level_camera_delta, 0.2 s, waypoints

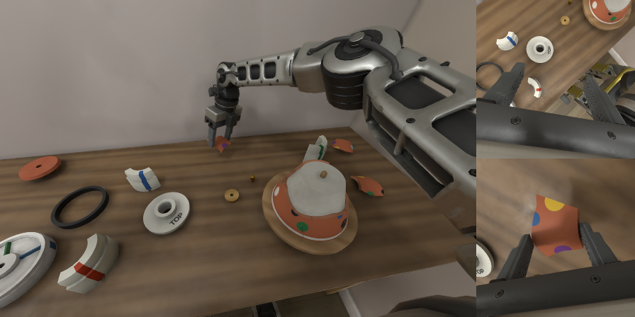R -64 346 450, -21 98 -6, 66 19 72, 63. L -255 25 91, 38 85 38, 71 0 -71, 79. Base. Head -10 44. Camera 431, 0 69 72, 100 0 0

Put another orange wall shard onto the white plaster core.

R498477498500498507496 L500500500 E500500
